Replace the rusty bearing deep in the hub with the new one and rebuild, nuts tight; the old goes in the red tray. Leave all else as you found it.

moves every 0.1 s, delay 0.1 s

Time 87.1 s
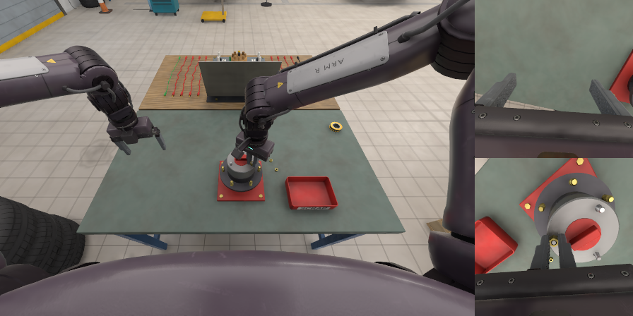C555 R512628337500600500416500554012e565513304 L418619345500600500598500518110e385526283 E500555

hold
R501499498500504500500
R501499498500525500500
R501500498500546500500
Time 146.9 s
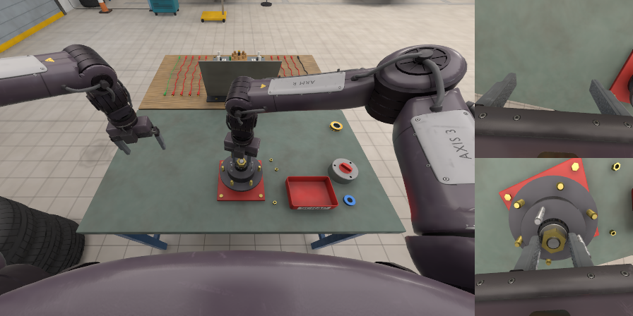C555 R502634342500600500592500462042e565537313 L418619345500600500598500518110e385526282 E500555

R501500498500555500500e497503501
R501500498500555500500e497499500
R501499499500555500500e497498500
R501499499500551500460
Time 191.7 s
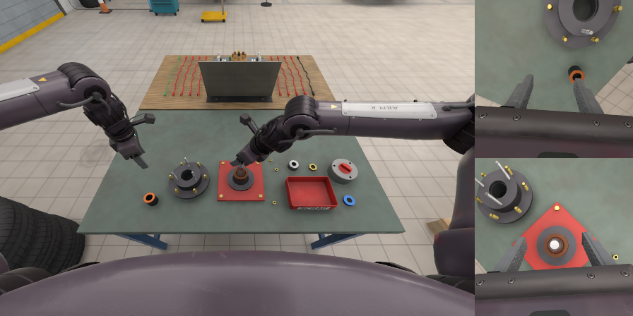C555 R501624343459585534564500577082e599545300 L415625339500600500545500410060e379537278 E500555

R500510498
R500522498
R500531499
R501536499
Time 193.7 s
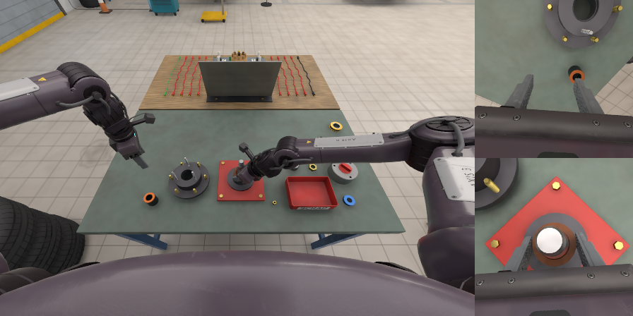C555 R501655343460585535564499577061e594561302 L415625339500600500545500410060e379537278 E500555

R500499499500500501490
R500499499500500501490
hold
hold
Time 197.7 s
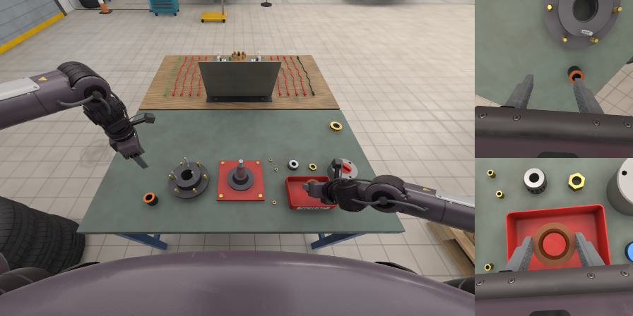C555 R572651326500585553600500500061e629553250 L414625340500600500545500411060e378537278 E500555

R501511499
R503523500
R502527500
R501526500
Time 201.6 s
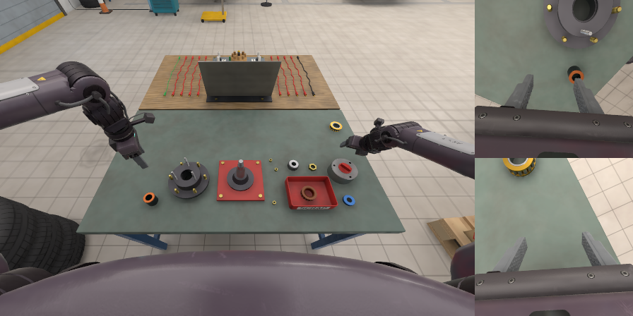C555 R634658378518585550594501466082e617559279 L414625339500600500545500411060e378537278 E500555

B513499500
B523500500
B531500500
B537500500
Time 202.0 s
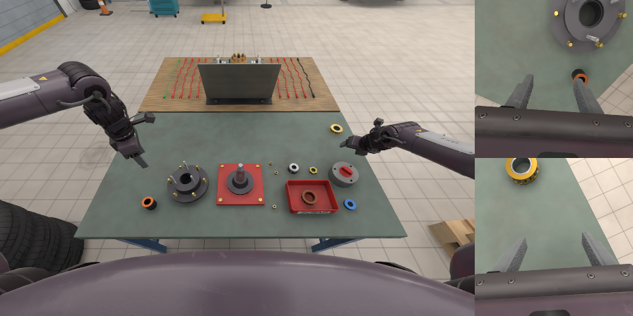C555 R634658379518585550594501466082e617559279 L414625341500600500545500411060e378537278 E500555

B542500500
B544500499
B544500499
B542500500
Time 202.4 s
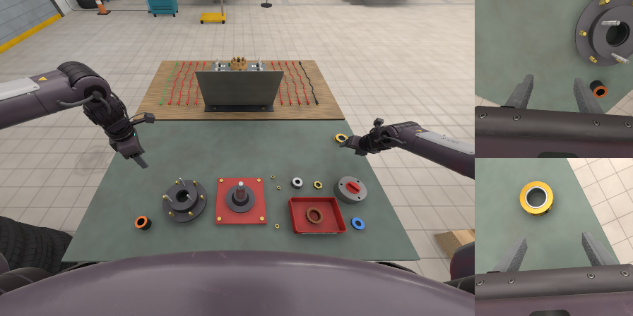C555 R634658378518585550594500466082e617559276 L414625340500600500545500411060e378537275 E500555

B539500500
B534500500
B527500500
B518500500
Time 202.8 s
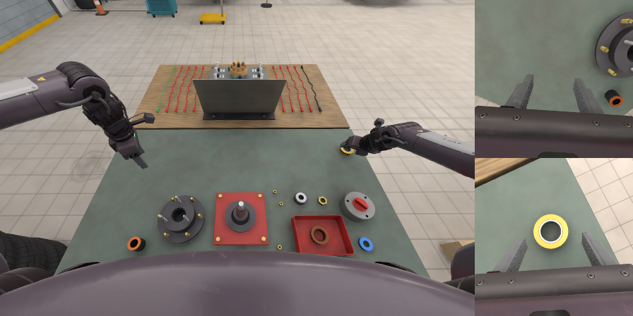C555 R634658378518585550594500466082e617558276 L414625339500600500545500411060e378537275 E500555

B509500500
hold
hold
hold
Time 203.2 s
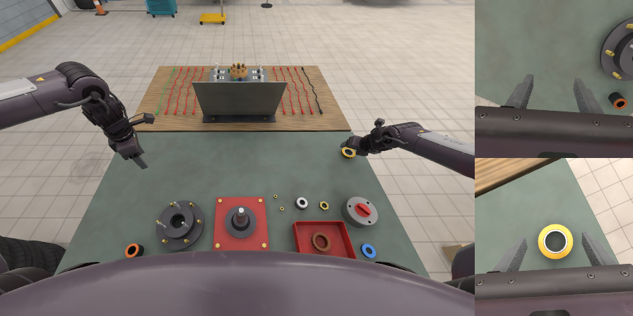C555 R634658378518585550594500466082e618558278 L414625339500600500545500411060e378537277 E500555

hold
hold
hold
hold
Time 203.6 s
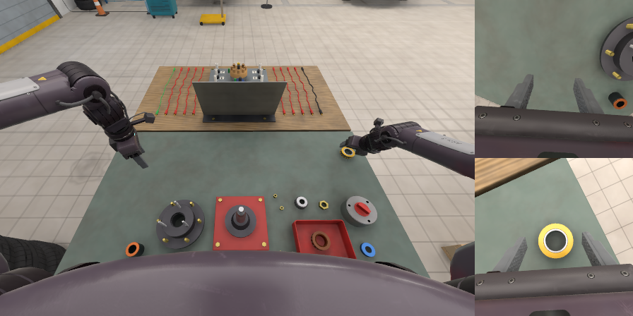C555 R634658378518585550594500466082e617559279 L414625340500600500545500411060e378537278 E500555

hold
R501506500
R502514502
R501517502
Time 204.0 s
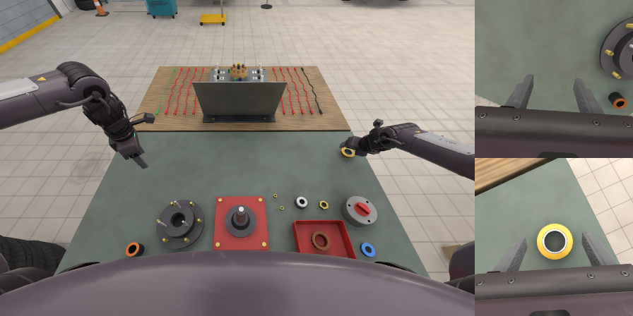C555 R635660379518585550594500466082e617559280 L414625340500600500545500411060e378537278 E500555

R500515501
R500512500
R500508499
R499504498
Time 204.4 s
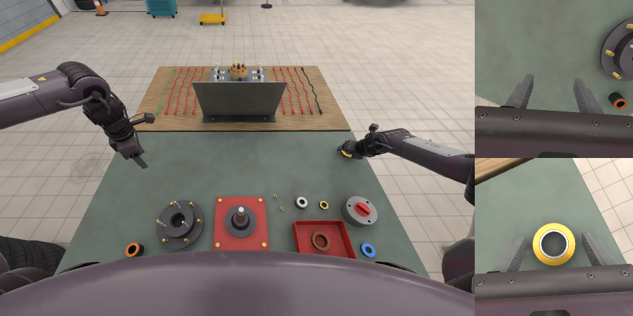C555 R635667379518585550594500466082e614564282 L414625339500600500545500411060e378537278 E500555

hold
hold
R499499499500500499460
R499499499500500499460
R499498499500500500460
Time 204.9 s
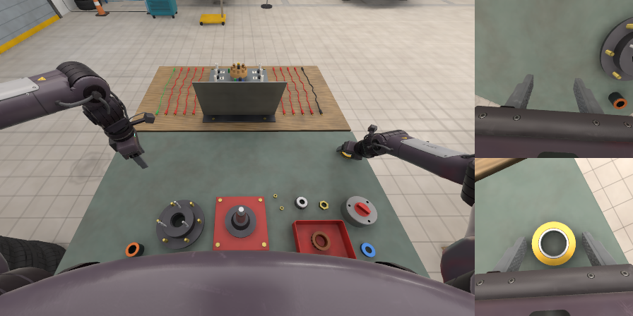C555 R635668379518585550594500466082e613565283 L414625339500600500545500411060e378537278 E500555

R500498499500500500460
R500498499500500500460
R500499498500500500490
R500499499500500500490
R500499499500500500490
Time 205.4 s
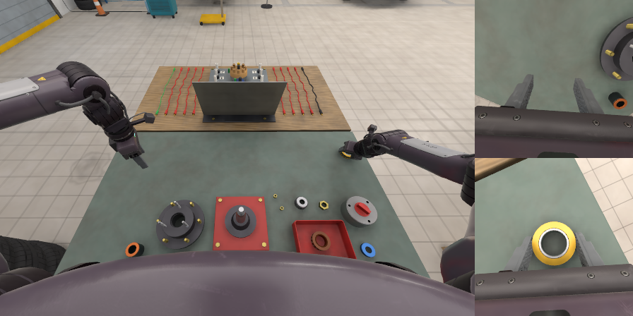C555 R635668379518585550594500466061e613564283 L414625339500600500545500411060e378537278 E500555

hold
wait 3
R497489498500497500500
R493480497500494500500
R479476494501490500500
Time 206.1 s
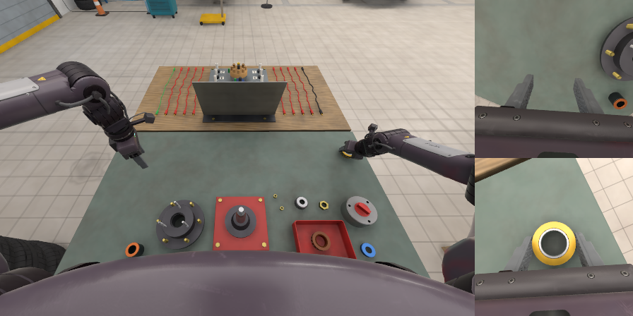C555 R634665379517585550595500469061e614563282 L414625339500600500545500411060e378537277 E500555

R464476489500486500500
R451476486500485500500
R442477485500485500500 L499500499
R439479484500485500500
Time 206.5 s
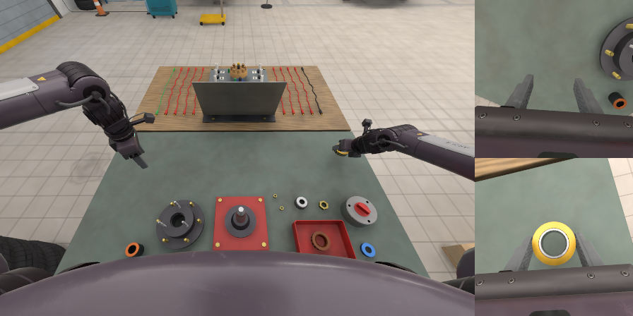C555 R617655375506585553599500488061e620557275 L414625339500600500545500411060e378537278 E500555

R439480484500486501500e503492495
R439481483500487501500e501492499
R439482483500487500500e499493503
R439483483500487500500
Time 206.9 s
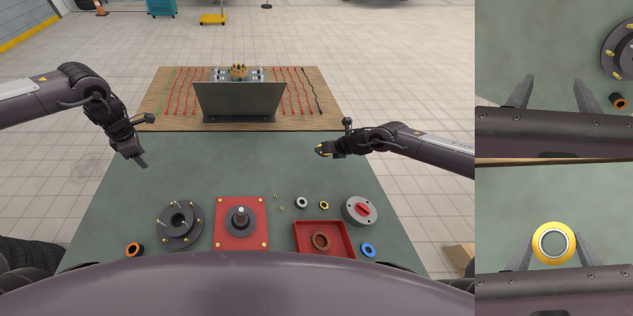C555 R590647368495585553600500509061e623552270 L414625340500600500545500411060e378537278 E500555

R439483483500487500500
R439483482500488500500
R439483483500488501500
R440484483500488501500
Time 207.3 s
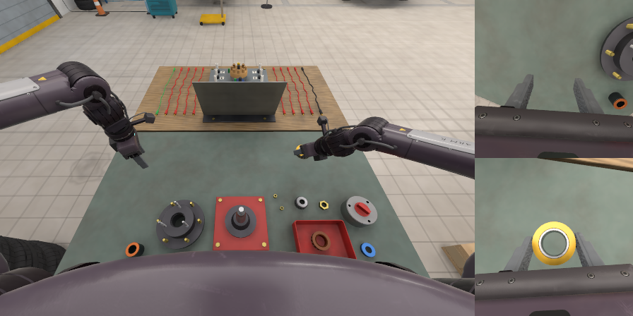C555 R564640361486585551596499528061e621551273 L415625340500600500545500411060e378537278 E500555

R440485482500487500500e487495524
R439484482500487500500e483494528
R439484482500487500500e479494530
R440485482500487500500e476495531
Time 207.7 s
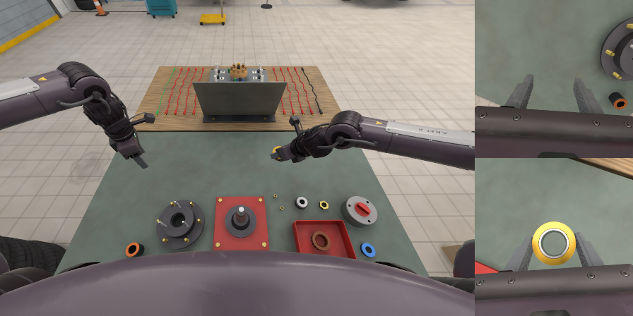C555 R537634353476585547589500546061e616549282 L415625340500600500545500411060e378537278 E500555

R440485482500486500500e472495530
R441485482500485501500e471495529
R446486482500484501500e472494525
R459489486500484501500
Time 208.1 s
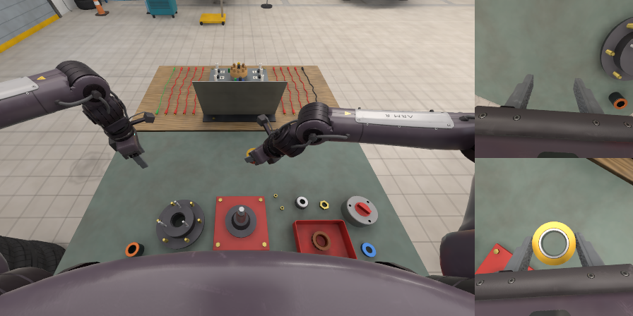C555 R511627346466585540576500565061e605547295 L415625340500600500545500411060e379537278 E500555

R473493490500485500500
R488496494500491500500
hold
hold
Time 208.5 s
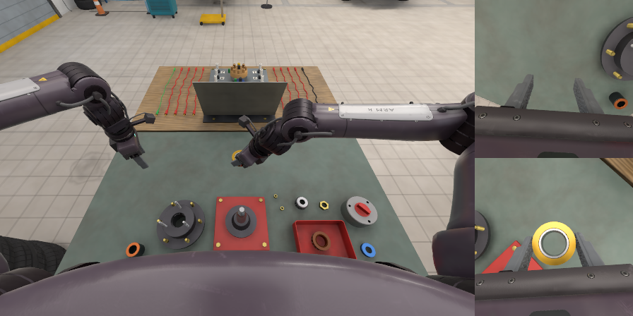C555 R500626342460585534564500577061e598546300 L415625339500600500545500411060e379537278 E500555

hold
hold
hold
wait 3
B496500500
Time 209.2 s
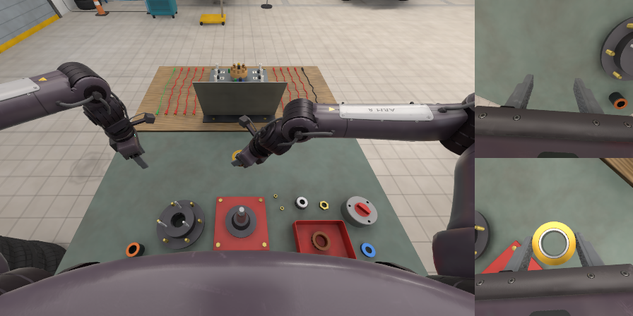C555 R500626342460585534564500577061e598546300 L415625339500600500545500411060e379537278 E500555

B486500500
B471500500
B458500500
B448500500
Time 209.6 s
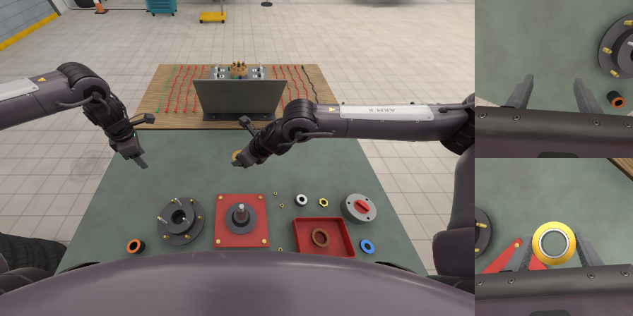C556 R500626341460585533564501577061e598545297 L415626338500600499545499411060e378537274 E500555

B443500500
B443500500
B448500500
B456500500
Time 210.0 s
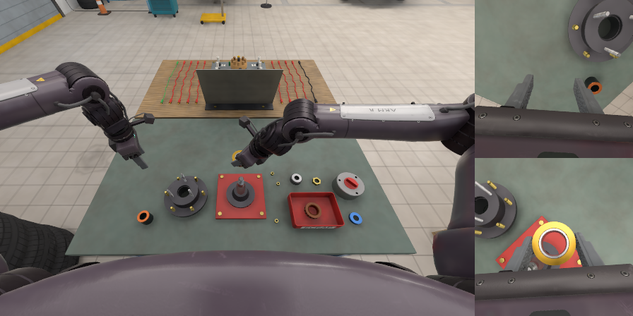C555 R500625342460585534564500577061e598546301 L415625340500600500545500411060e378537279 E500555

B468500500
B482500500
R501500501
hold
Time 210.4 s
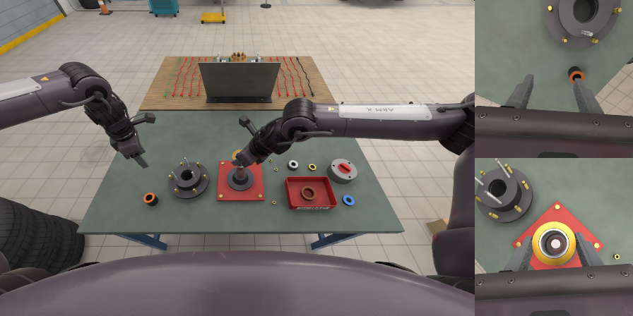C555 R500625344460585534564500577061e598546303 L415625341500600500545500411060e379537281 E500555

hold
hold
hold
hold
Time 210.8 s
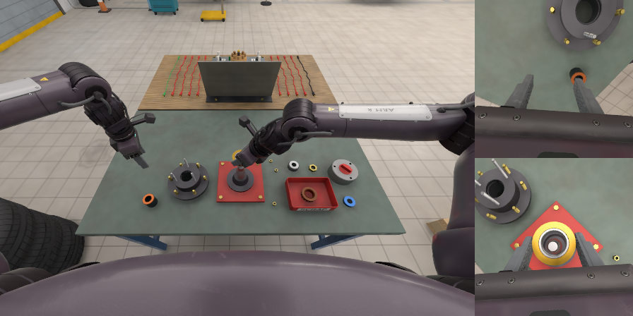C555 R500626342460585533564500577061e598546299 L415626339500600499545500411060e379537277 E500555

hold
hold
hold
hold
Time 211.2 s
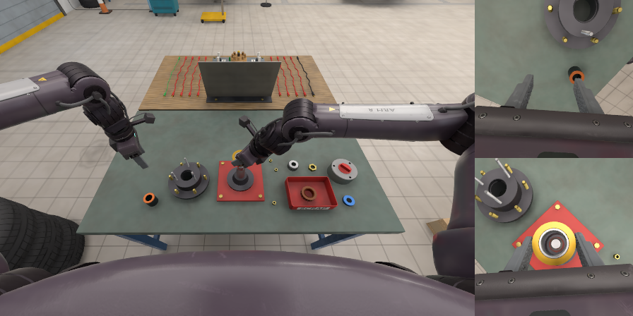C555 R500626343460585534564500577061e598546301 L415625340500600500545500411060e379537278 E500555

R502507498
R503516497
R502526498
R502531499
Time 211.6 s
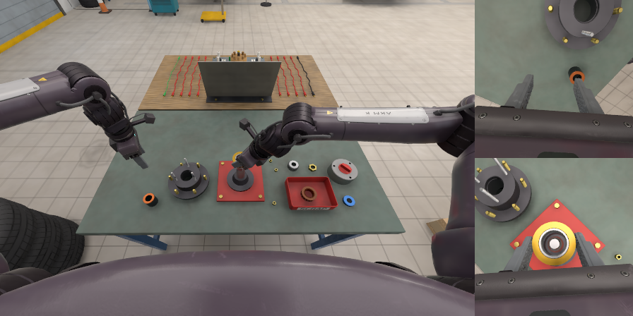C555 R501630342460585534564500577061e598548300 L415625339500600500545500411060e379537278 E500555

R501526499
R501517498
R501508498
hold
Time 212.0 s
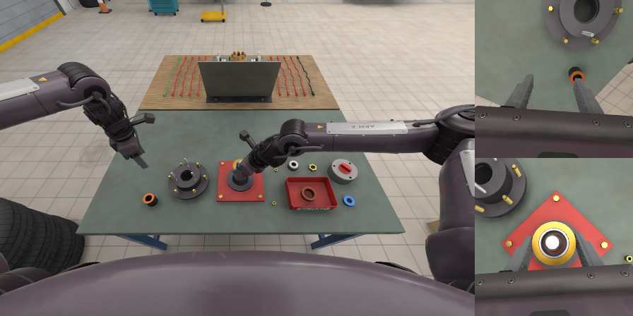C555 R501641342460585534564500577061e597554301 L415625339500600500545500411060e379537278 E500555

hold
hold
R501504500
R500510500
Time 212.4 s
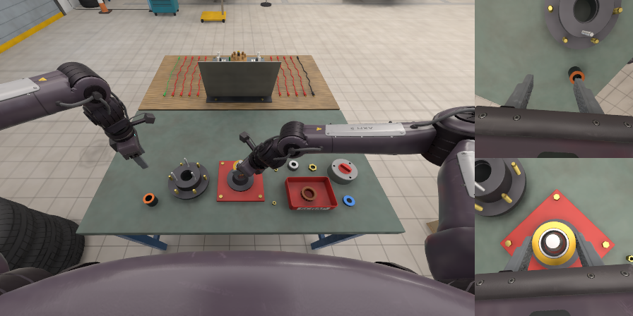C555 R501642342460585534564500577061e597554301 L415625340500600500545500411060e379537278 E500555

R500514499
R501515499
R501518499
R501520499
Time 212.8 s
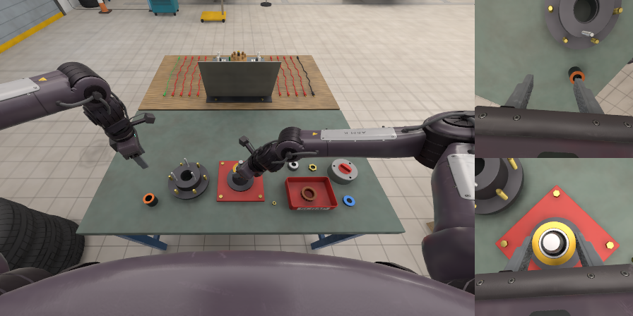C555 R501648342460585534564500577061e596558301 L415625339500600500545500411060e379537278 E500555

R501517498e495507502
R501510499
R501504499
hold
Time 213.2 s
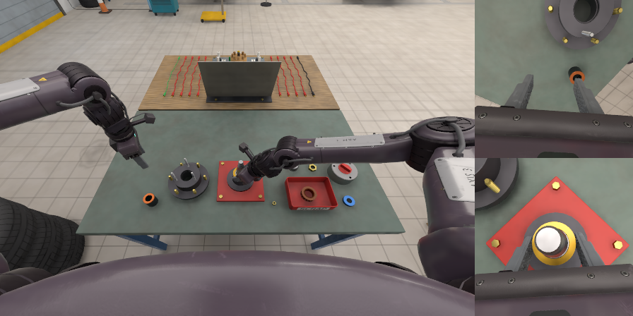C555 R501655343460585534564500577061e594561302 L415625339500600500545500411060e379537278 E500555

hold
hold
R501501499500500500521 L500509491
R501500499 L498520482
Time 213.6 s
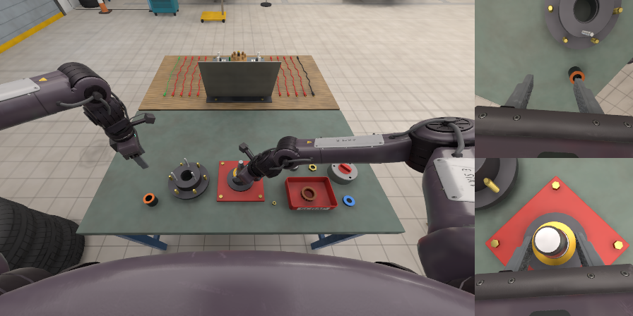C555 R501656343460585534564500577061e594561302 L415626339500600500545500411060e379537278 E500555

R501491499 L497531473
R501479499 L496538467
R501464499 L496541464
R501454498 L496539466
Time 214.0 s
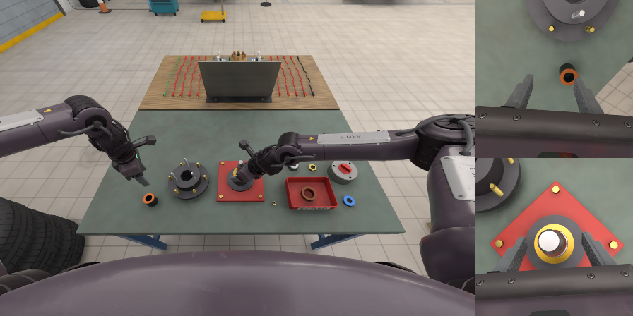C555 R501649342460585534564500577082e595559302 L413641327500600500545500411060e375543272 E500555

R503454499499500499500 L497531473
R506459499498500498500e502474500 L498521481
R518466499496500496500e505474496 L500510490e497506496
R533474499494500493500e511479491
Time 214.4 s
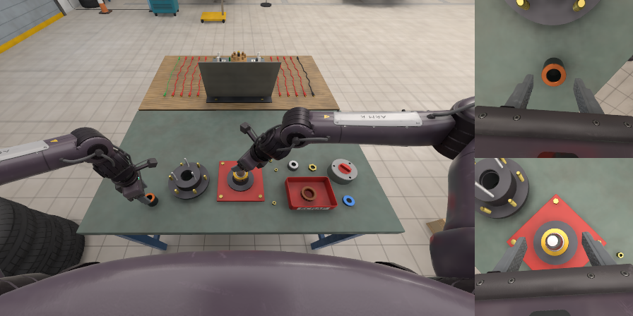C555 R503631343461586532564500577082e598549301 L411653317500600500545500411060e372548266 E500555

R546481498493500492500 L501499499
R555486497493500492500
R560492497493500492500
R561495497493500492500
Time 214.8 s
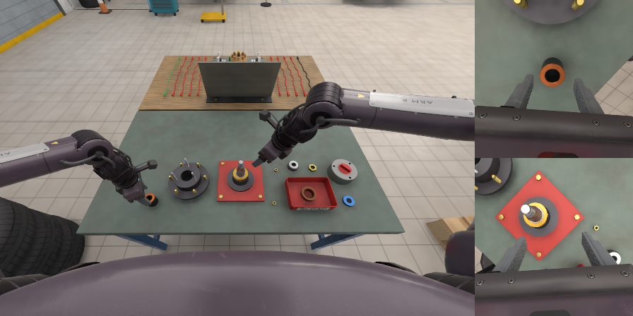C555 R523623342472593523564500577082e606541294 L411654317500600500545500411060e372549265 E500555

R560498498494500492500
R560500498494500492500e513494482
R560501498493500492500
R559502497493500492500
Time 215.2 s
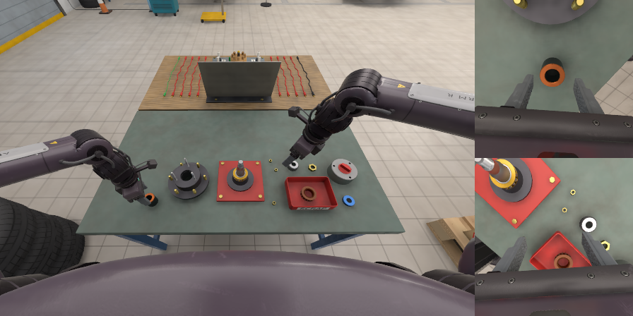C555 R550622341483598514564500577082e614539284 L411653317500600500545500411060e371548265 E500555

R557504497493500491500
R552505497493500491500e500493498
R537505498494500492500e495490505
R522504499496500494500e493492508
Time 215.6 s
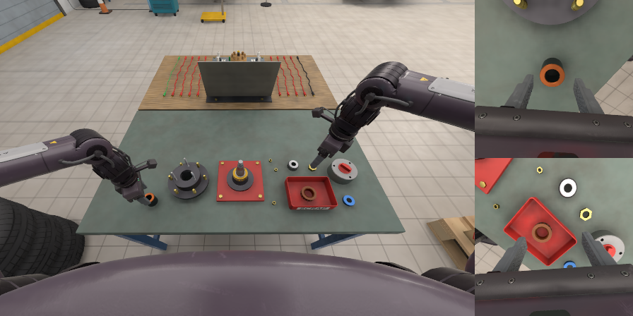C555 R573624340495600503564501577082e617537279 L411653317500600500545500411060e371549265 E500555

R510502498497500496500e494497508
Re497498504
hold
hold
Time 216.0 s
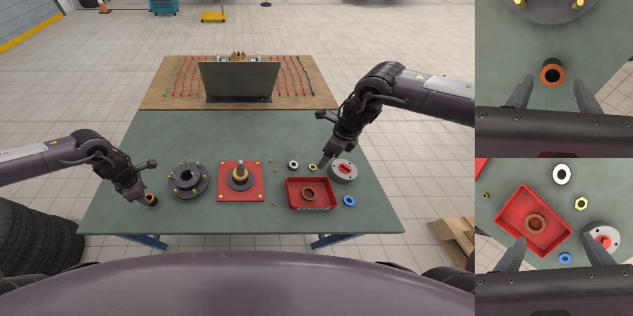C555 R577625340500600500564500577082e616535280 L411653317500600500545500411060e371549265 E500555

R500500499
hold
L499504499
L498513500
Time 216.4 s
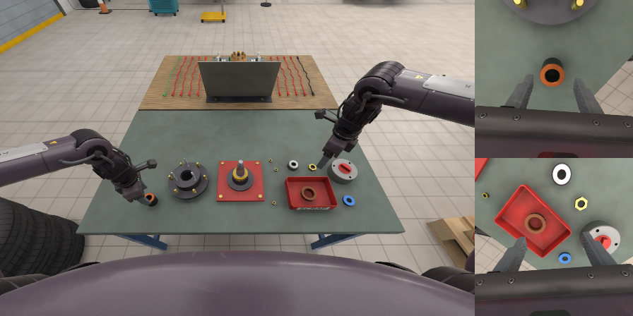C555 R577625340500600500564500577082e616535281 L411653317500600500545500411060e371549265 E500555

L498519500
L498519500
L499516499
L500513499
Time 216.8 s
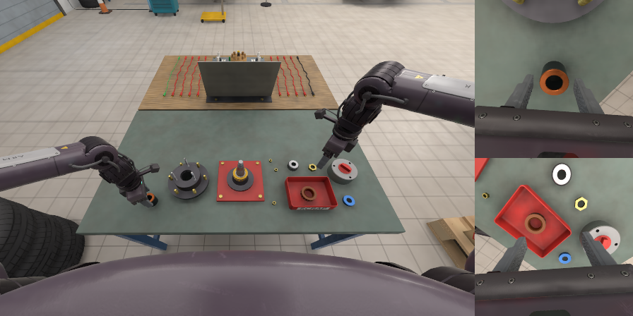C555 R577625340500600500564500577082e616535281 L410661317500600500545500411060e372550268 E500555

L501509499
hold
L500500498
L500499498500500500460
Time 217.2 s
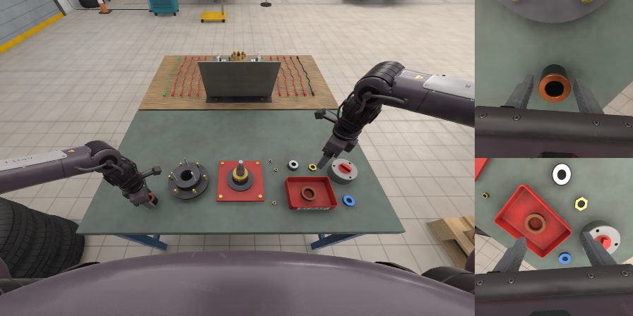C555 R577625340500600500564500577082e616535281 L410665317500600500545500411060e373552270 E500555

L500499499500500500460
L500499499500500500460
hold
hold
L501499499500500500460
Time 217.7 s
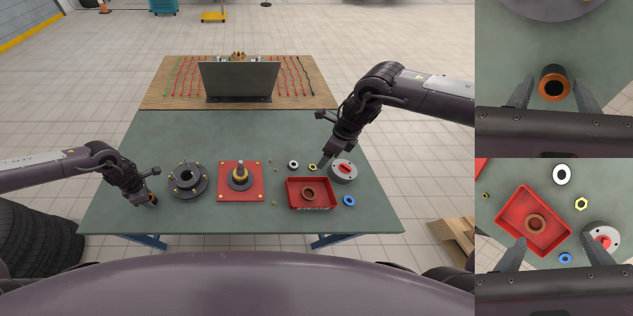C555 R577625340500600500564500577082e616535281 L410665317500600500545500411051e373552269 E500555

L501499499500500500490
L500499499501500500490
L500499499501500500490
L500500499500500500500
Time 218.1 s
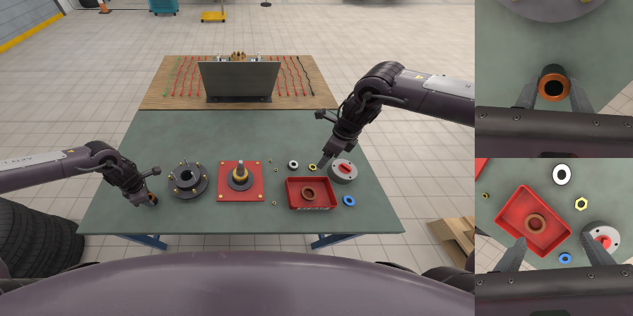C555 R577625340500600500564500577082e616535281 L410665317500600500545500411043e373552269 E500555

hold
hold
hold
hold
L500488499
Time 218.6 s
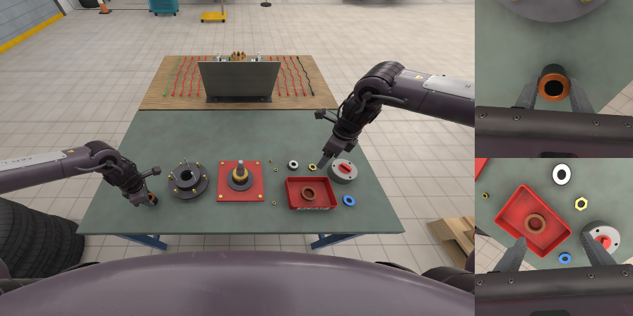C555 R577625340500600500564500577082e616535281 L410665317500600500545500411043e373552269 E500555

L502475500
L509460502
L517451503
L529450507
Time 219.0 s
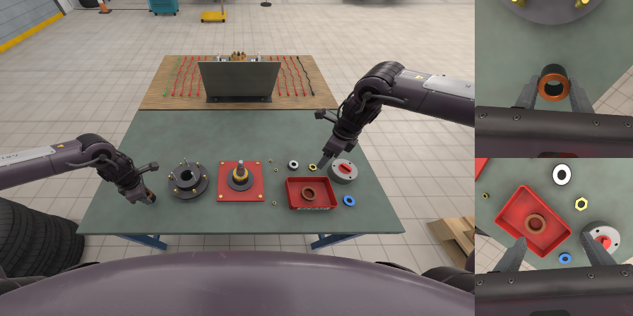C555 R577625340500600500564500577082e616535281 L412655317500600500545500411043e372549266 E500555

L539455510
L547460513
L551466513e526475542
L554472513e533467544
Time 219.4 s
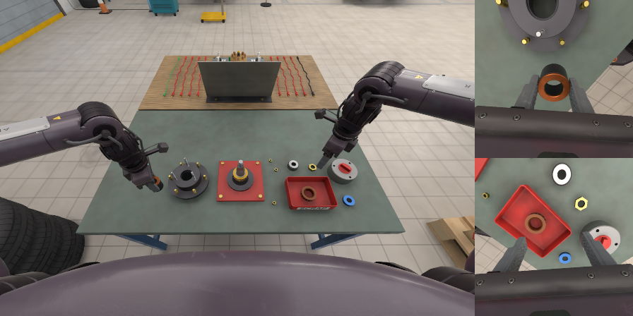C555 R577625340500600500564500577082e616535281 L428635322500600500545500411043e376544275 E500555

L555476514e540465542
L556479514e544473539
L556482514e546483536
L558486514e549487533
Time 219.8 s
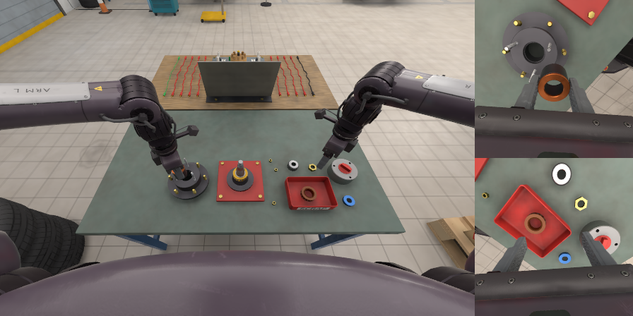C555 R577625340500600500564500577082e615535281 L452624328500600500545500411043e392530293 E500555

L559489515e554485529
L559491515e555488524
L558494515
L556498514
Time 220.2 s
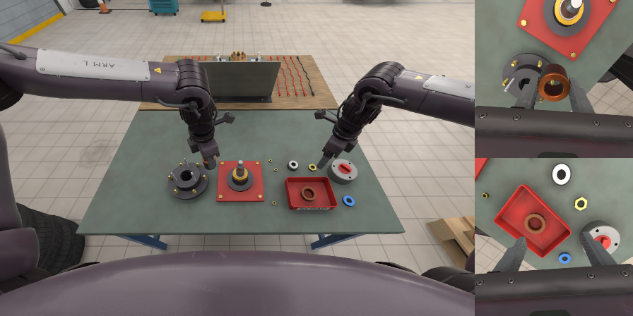C555 R577625340500600500564500577082e615535280 L478620335500600500545500411043e415524305 E500555

L551502512
L536508509
L520511505
L507507502
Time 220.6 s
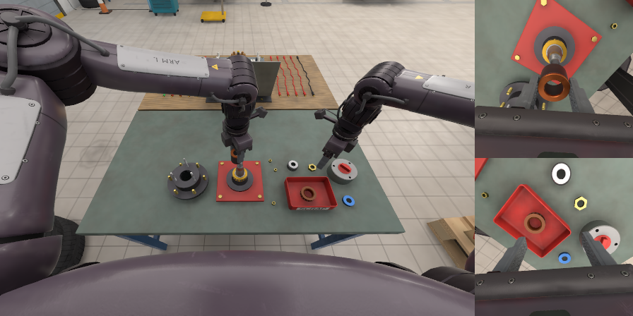C555 R577625340500600500564500577082e615535280 L499621341500600500545500411043e435527311 E500555

hold
hold
L499499498
hold
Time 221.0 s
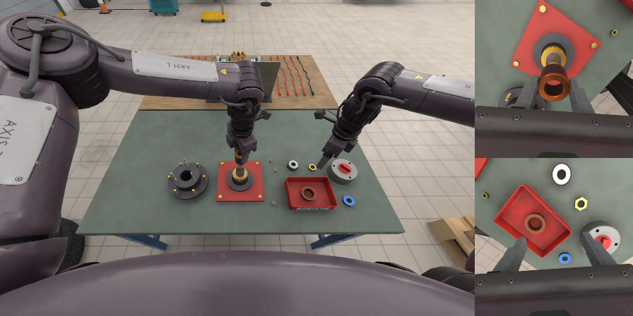C555 R577625340500600500564500577082e615535280 L502624341500600500545500411043e438528311 E500555

hold
L498499499
hold
hold
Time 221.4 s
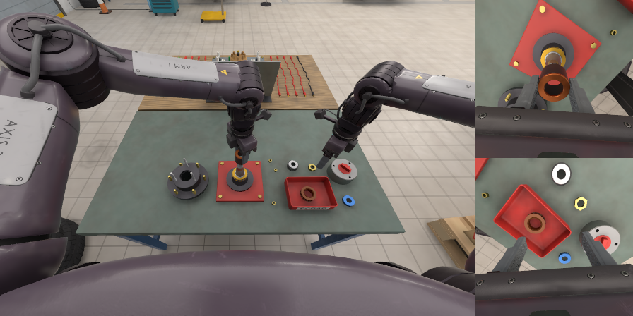C555 R577625340500600500564500577082e615535280 L502624341500600500545500411043e438528311 E500555

L498499498
hold
hold
L499503499
